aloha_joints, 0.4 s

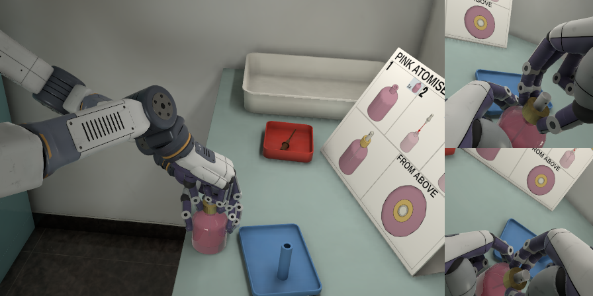R joints 87 13 -99 76 -124 60 -115, 667 18 894, -1 0 -100, 99 16 0, 21, tips 15 30 123, 24 65 125, 6 65 124, -10 40 63, -21 39 57. L joints 36 24 -45 80 57 -26 55, 667 18 847, 12 -87 -47, -99 -13 -1, 58, tips 16 -12 124, 23 -84 126, 6 -85 125, -10 -43 56, -22 -42 51. Torso joints 669. Camera 729 -658 1449, -6 84 -54, 100 9 4
[0.634, 0.424, -0.787, 1.397, 0.990, -0.456, 0.955, 0.60, 0.016, -0.012, 0.124, 0.023, -0.084, 0.126, 0.006, -0.085, 0.125, -0.010, -0.043, 0.056, -0.022, -0.042, 0.051, 1.512, 0.233, -1.725, 1.318, -2.166, 1.051, -2.006, 0.21, 0.015, 0.030, 0.123, 0.024, 0.065, 0.125, 0.006, 0.065, 0.124, -0.010, 0.040, 0.063, -0.021, 0.039, 0.057, 0.669]

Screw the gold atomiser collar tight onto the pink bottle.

[0.634, 0.424, -0.787, 1.397, 0.989, -0.457, 0.956, 0.45, 0.017, -0.036, 0.120, 0.022, -0.072, 0.125, 0.006, -0.071, 0.123, -0.011, -0.043, 0.056, -0.021, -0.041, 0.052, 1.481, -0.050, -1.689, 0.995, -2.212, 1.584, -1.310, 0.05, 0.018, 0.056, 0.113, 0.022, 0.051, 0.121, 0.006, 0.053, 0.120, -0.010, 0.040, 0.058, -0.021, 0.040, 0.053, 0.669]
